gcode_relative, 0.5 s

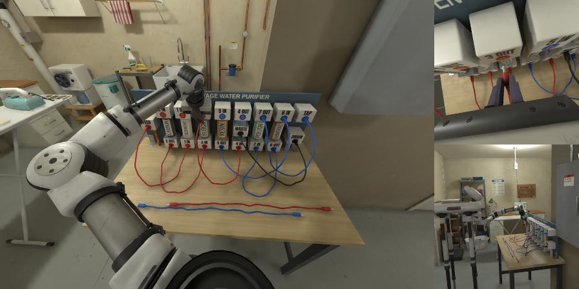R 821 106 256, 44 0 -90, -1 -100 0, 13. Base. Camera 255 4 595, 76 3 -65, 5 -100 0

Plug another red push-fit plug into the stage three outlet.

G91 G1 X16.5 Y-2.9 Z-2.8 A-0.5 B0.4 C0.0 S0.4
